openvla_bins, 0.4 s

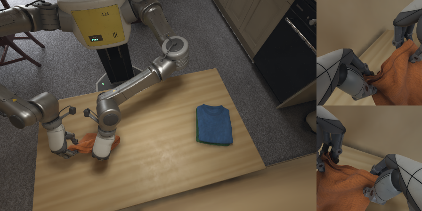R -357 179 733, 17 39 90, -4 92 -39, 6, tips 18 44 132, 25 65 135, 6 68 135, -11 63 131. L -240 193 728, -16 35 92, 20 -90 38, 6, tips 16 -34 135, 27 -55 136, 6 -57 137, -11 -51 132. Base. Camera 871, 0 -45 -89

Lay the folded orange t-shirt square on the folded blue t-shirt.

132 101 116 128 128 128 0 128 128 128 128 128 128 128 128 128 128 128 128 132 101 116 128 128 128 0 128 128 128 128 128 128 128 128 128 128 128 128 128 128 128
